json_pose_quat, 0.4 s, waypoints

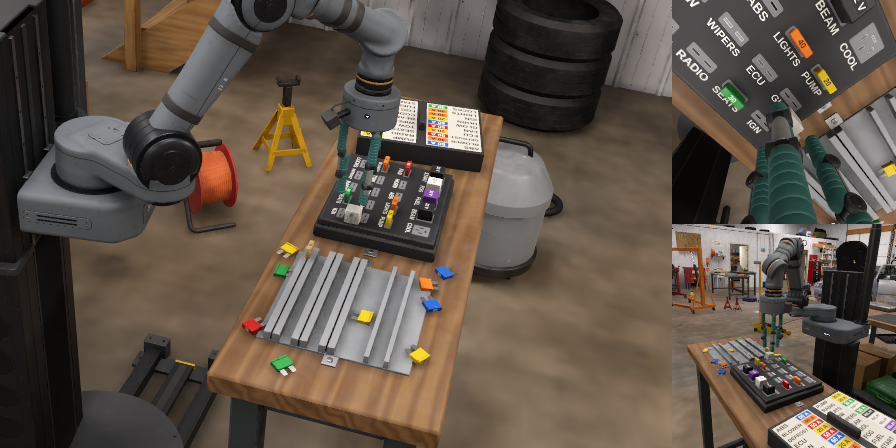R 513 97 99, -1 -4 -100, 100 -7 -1, 44. Base. Camera 499 -1274 927, -1 83 -55, 99 8 11
{"arm": {"position": [0.513, 0.097, 0.099], "rotation": [0.010, 0.731, 0.682, -0.017], "gripper": 0.044}, "base": [0.000, 0.000, 0.000]}

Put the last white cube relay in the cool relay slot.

{"arm": {"position": [0.514, 0.104, 0.083], "rotation": [0.035, 0.567, 0.819, -0.080]}, "base": [0.000, 0.000, -0.001]}
